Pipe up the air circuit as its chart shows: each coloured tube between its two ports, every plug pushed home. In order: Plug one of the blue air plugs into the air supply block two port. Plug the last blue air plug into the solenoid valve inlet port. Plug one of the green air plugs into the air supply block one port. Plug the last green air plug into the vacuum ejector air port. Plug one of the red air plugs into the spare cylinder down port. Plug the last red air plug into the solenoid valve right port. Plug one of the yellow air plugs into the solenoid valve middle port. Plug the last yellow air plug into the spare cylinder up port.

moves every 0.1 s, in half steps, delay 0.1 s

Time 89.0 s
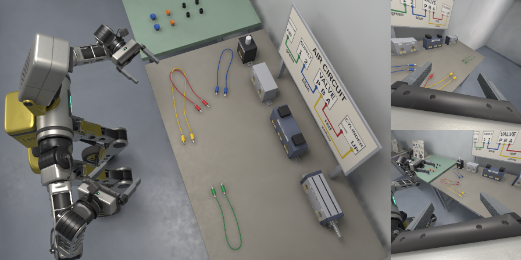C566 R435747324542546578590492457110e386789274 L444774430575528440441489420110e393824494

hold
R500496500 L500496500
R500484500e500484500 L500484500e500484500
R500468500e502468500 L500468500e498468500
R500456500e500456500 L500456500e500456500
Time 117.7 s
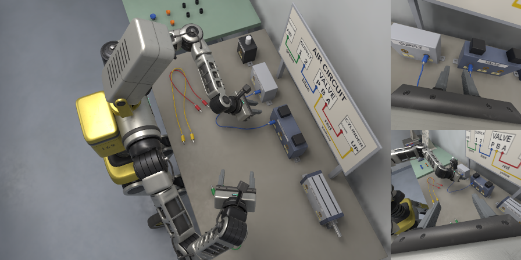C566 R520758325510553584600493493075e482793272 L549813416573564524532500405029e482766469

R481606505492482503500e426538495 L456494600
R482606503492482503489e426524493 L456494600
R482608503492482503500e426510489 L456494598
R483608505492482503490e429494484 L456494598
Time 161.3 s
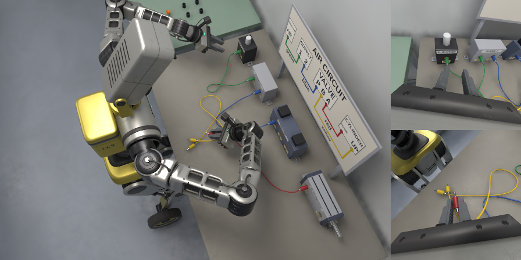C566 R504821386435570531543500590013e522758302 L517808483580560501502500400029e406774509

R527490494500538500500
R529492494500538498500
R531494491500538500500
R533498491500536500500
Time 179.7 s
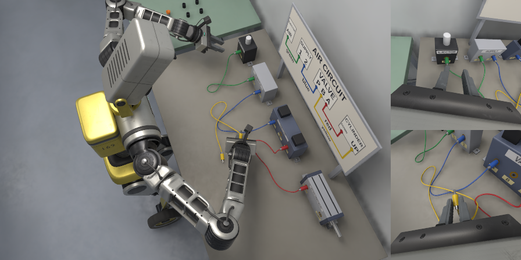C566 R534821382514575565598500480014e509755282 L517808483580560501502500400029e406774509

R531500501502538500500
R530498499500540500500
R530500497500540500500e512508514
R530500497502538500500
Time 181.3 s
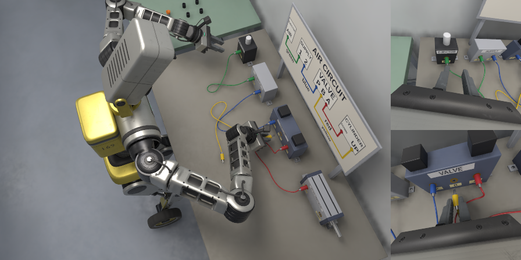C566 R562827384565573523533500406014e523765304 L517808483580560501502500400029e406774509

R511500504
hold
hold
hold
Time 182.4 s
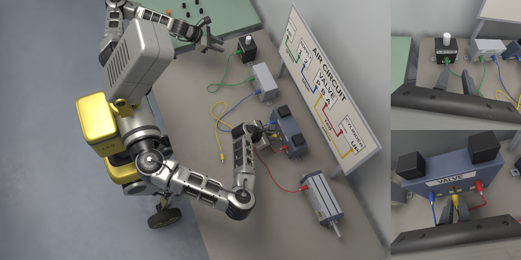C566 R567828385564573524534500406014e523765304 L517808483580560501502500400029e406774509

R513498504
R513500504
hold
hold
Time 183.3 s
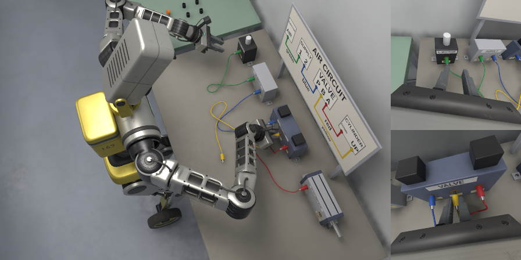C566 R569827386564573524535500406014e523765305 L517808483580560501502500400029e406774509

R519500505
R519500505
R523500507
R526498508
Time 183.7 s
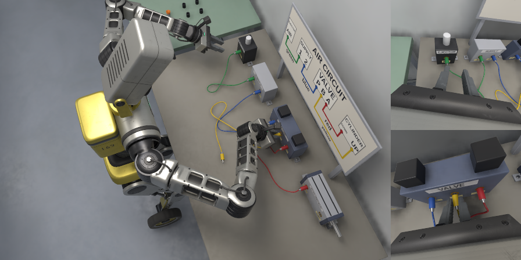C566 R570828386563574523535500406014e524765306 L517807483580560501502500400029e406774509

R526498508
R521498507501500496500
R510498502
R500498500
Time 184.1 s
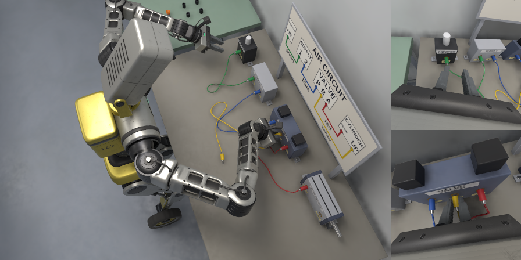C566 R571828387562575523534500406014e524765307 L517807483580560501502500400029e406774509

R498498500
hold
hold
R500498500500500500510
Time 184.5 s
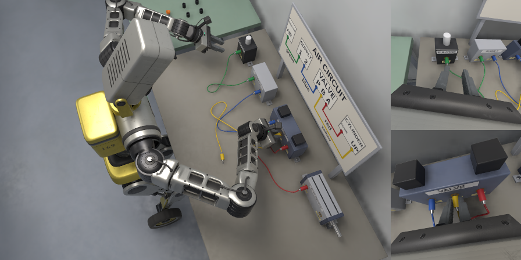C566 R571828387564573523534500406014e524765306 L517808483580560501502500400029e406774509

R500500500
hold
R500502500
hold
hold
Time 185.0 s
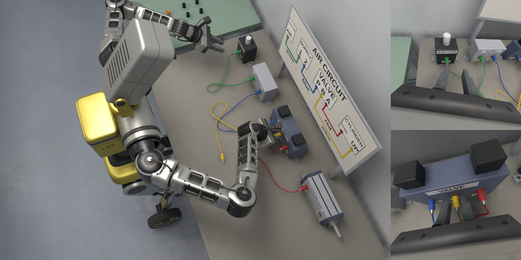C566 R571828387564573523534500406024e524765306 L517808483580560501502500400029e406774509

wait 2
R500502500
R500504500
R500506500
R500506500
hold
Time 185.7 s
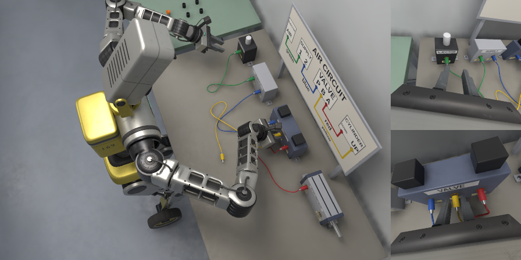C566 R571829387564574523534500406024e524766306 L517808483580560501502500400029e406774509

hold
R500498500500500498476
hold
hold
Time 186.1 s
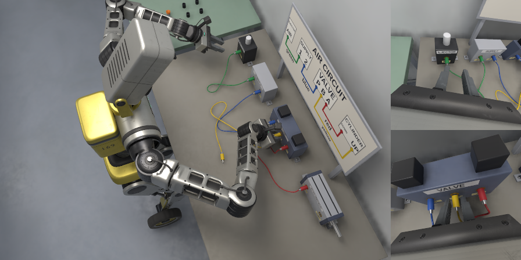C566 R571829387564573523534500406014e524766306 L517808483580560501502500400029e406774509

hold
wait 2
R507500503
R513500504e503494506
R521500507e503494508
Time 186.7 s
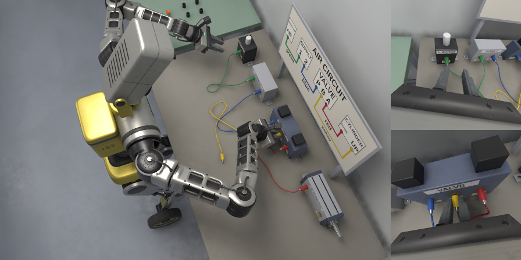C566 R571829387564573523534500406014e524765307 L517807483580560501502500400029e406773509

R526500508e503498508
R521502507e503498506
R517500506
R509500503502498498500
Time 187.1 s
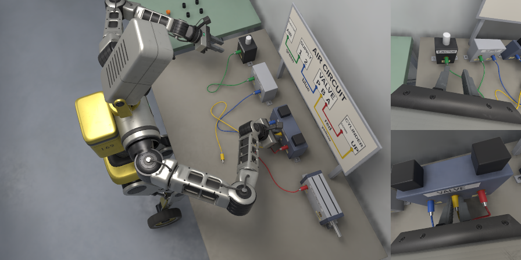C566 R572829387563574523534500406014e524765308 L517807483580560501502500400029e406774509

R500500498
R498500498
hold
R498500500
hold
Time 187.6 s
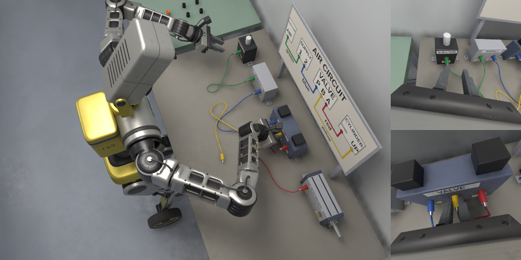C566 R572829387564573524535500406014e524765307 L517808483580560501502500400029e406774509

hold
R498500500500500500516
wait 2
R500500498
R495490497
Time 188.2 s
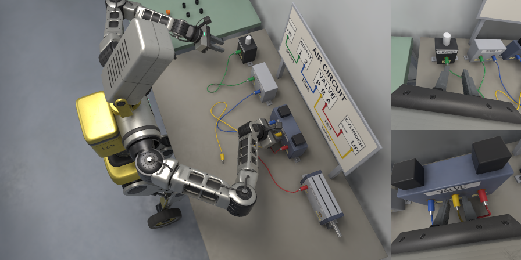C566 R572829387564573524535500406030e524765307 L517808483580560501502500400029e406774509

R487472494
R474452492
R459440486
R448438478501500496500
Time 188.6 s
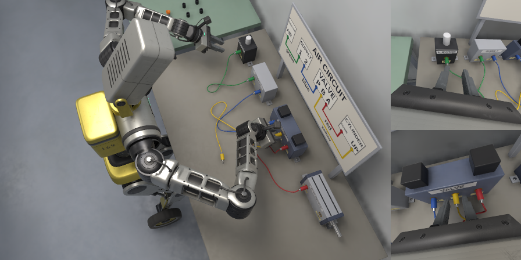C566 R567821385564573524535500406030e522761302 L517808483580560501502500400029e406774509

R442444466503498493500e476476451
R446454462503498493500e470482452
R452464465503498493500e473490458
R464472473501498494500e477492465
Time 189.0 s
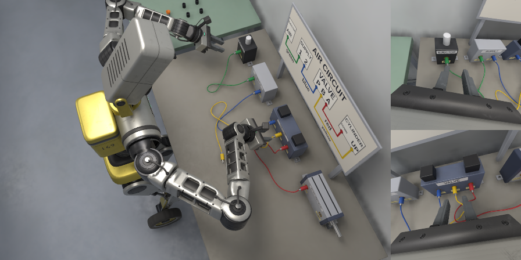C566 R555810378567570526536500407030e517758292 L517808483580560501502500400029e406773509

R473480480501500496500
R482488487
hold
hold
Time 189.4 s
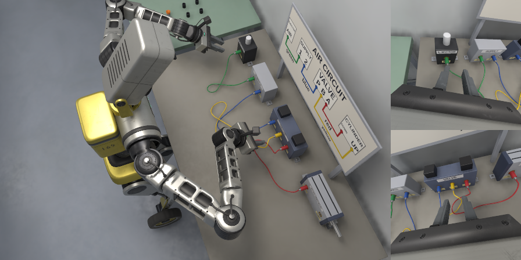C566 R550806374569567527536500407030e514757288 L517808483580560501502500400029e406774509

hold
hold
B499500500
B490500497
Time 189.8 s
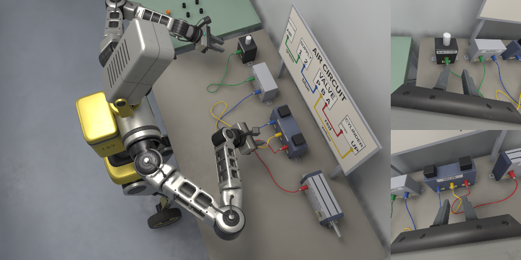C566 R550806374569568527536500407030e514757288 L517808483580560501502500400029e406774509

B477500494
R496496499500498498500 B467500492
B469500492
R500500500500500500500 B482500495
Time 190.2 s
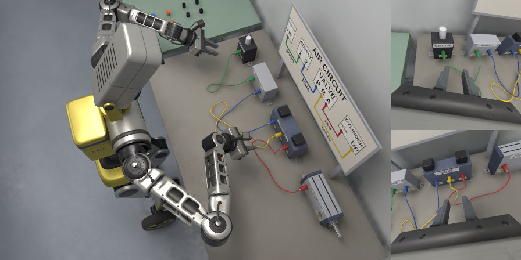C566 R538805367570567526535500406030e501757282 L508807477580560500500500400029e398774505

hold
hold
hold
hold
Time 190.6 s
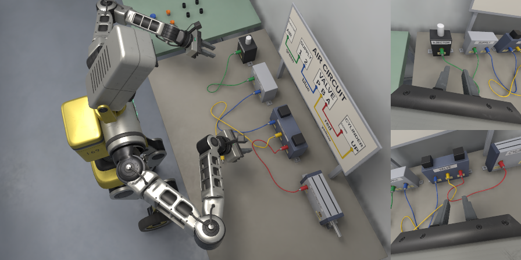C566 R538806367569567526535500406030e500757281 L508808476580560499499500400029e397774505

hold
hold
R496502501500508500500
R492506501500518500500
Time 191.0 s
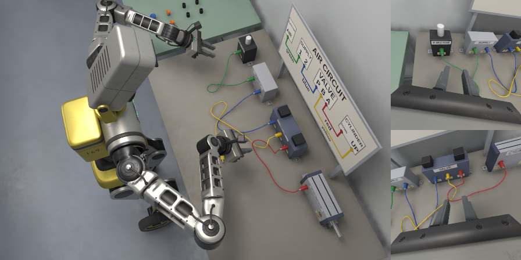C566 R537806367570567524532500405030e500757282 L507808476580560499499500400029e397774505

R488510502500526500500
R486512500500532500500
R484510500500536500500
R482512503500536502500
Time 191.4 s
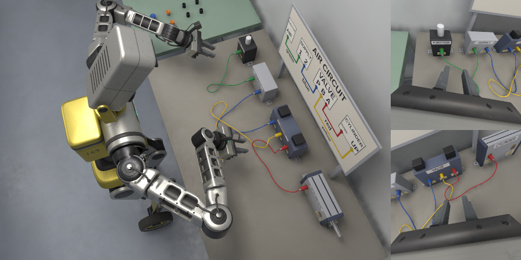C566 R534808367573567508510500400030e507759293 L507808476580560499499500400029e397774505

R482512503500536502500e530506562
R482514501500538500500e527498571
R480512501498538500500e525488571
R480512501498536502500e519478570 Le500498500
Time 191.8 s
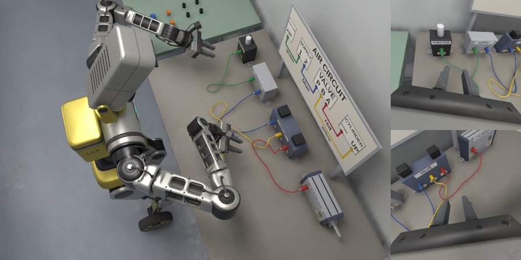C566 R530811367572568487482500402030e513759308 L507807476580560500499500400029e397773505

R480512501500536502500e514474565
R480512501500538500500e510476567
R478512501500538500500e507478562
R478514503500536502500e503480558
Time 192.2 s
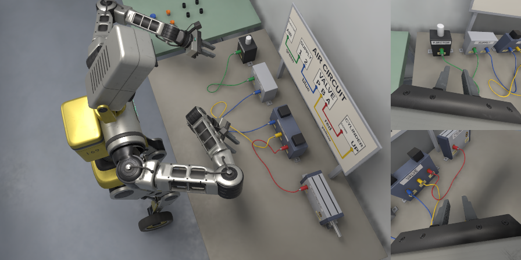C566 R525814368565568467455500411030e515754322 L507808476580560499499500400029e397774505

R478518503500536502500e500480557
R476522504500536502500e498482555
R474528504500536500500e496486555
R474532504500536500500e494492554
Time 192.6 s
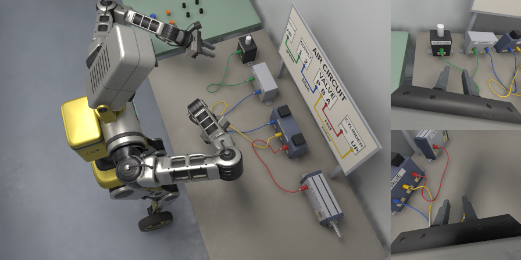C566 R520819368553569451432500426030e515750334 L507808476580560499499500400029e397774505

R477534506502536502500e493498548
R478534503502532502500e494504539
R480530503500526500500
R484524504500522500500e501538510
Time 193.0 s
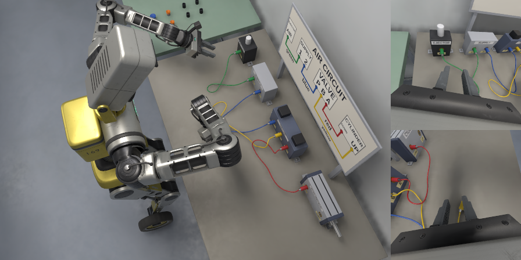C566 R515826369540569440417500445030e513751343 L507807476580560499499500400029e397773505

R488518504500514502500e506560487
R494510501502508502500e505566477
R498504498500506500500e503546479
hold
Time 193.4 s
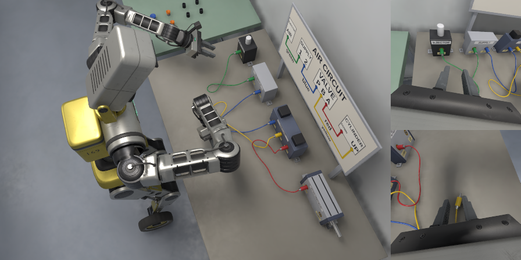C566 R514828369534570437412500452030e514763340 L507807476580560499499500400029e397774505

hold
hold
hold
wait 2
R501516496
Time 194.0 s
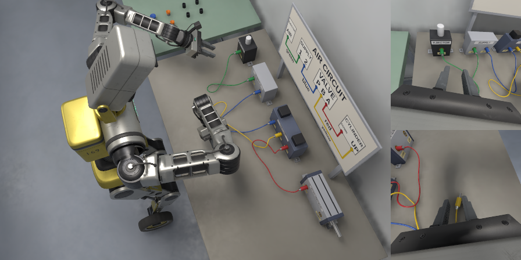C566 R514828369534569436412500452030e514764340 L507808476580560499499500400029e397774505

R505532491502498500500
R504538489
R502536490500500500500
R503528493
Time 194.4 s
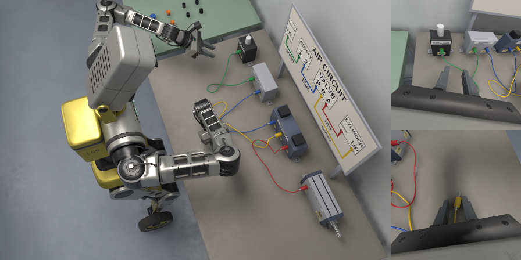C566 R515836367535570437412500452030e514767339 L507808476580560499499500400029e397774505

R504518497e499500506
Re499494508
R500502500
hold
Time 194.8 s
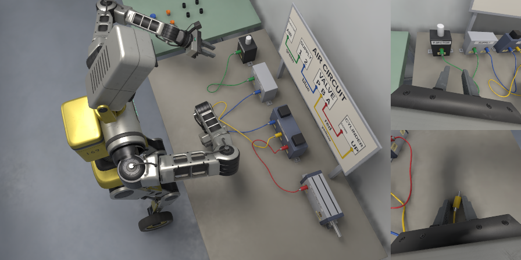C566 R515838367535570437412500452030e514767340 L507808476580560499499500400029e397774505

R500500500500500500470
hold
hold
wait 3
R502476498500496500500e503464504
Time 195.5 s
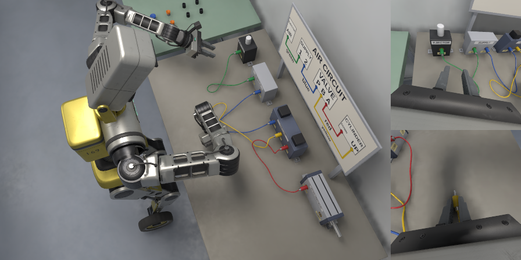C566 R515838367535569437412500452014e514767340 L507808476580560499499500400029e397774505

R507450493500492500500e504428499 Le500500500
R521434479500484500500e503412479
R536430460500474500500e502416445
R548438446500468500500
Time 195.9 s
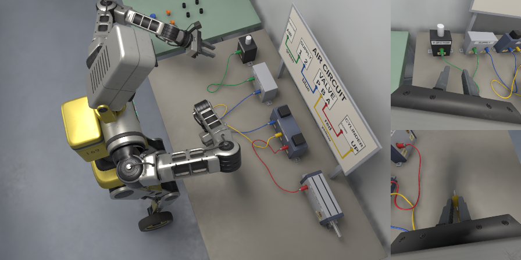C566 R518827364541569441418500443014e515750334 L507808476580560499499500400029e397774505

R557452439500466500500
R563472432500464500500e487472387
R566486427500462500500e478486378
R566496425500462500500e466508370
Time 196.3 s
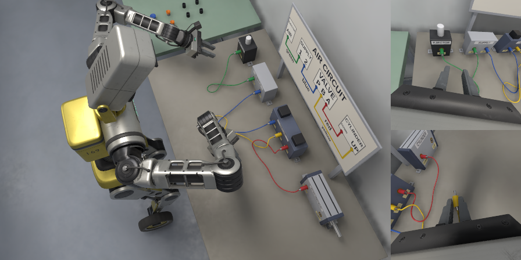C566 R531818350555570454436500424014e512743310 L507808476580560499499500400029e397773505

R566498427500462500500e452532360
R566500427500462500500e437546362
R568500425500462500500e422544374
R567500423500462498500e413544390
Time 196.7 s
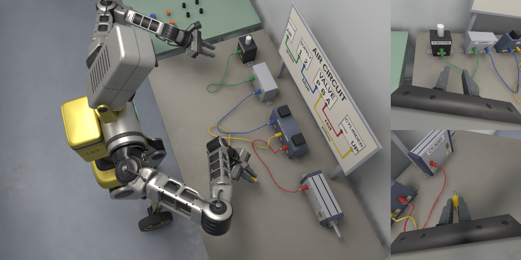C566 R546818334565571472460500408014e498751281 L507808476580560499499500400029e397773505

R566500425500462498500e411536408
R566500425500462500500e416530428
R566500425500462500500
R566500425500462500500
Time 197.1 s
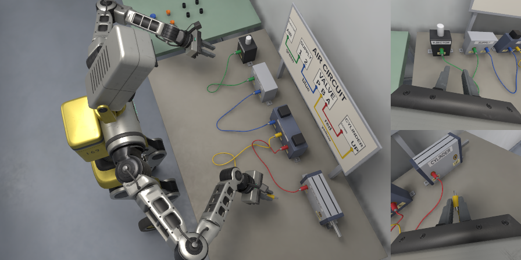C566 R560818317570570491488500401014e481757264 L507808476580560499499500400029e397774505

R564500428500464500500
R565506436500464500500
R565512446500466500500
R567526472500470500500
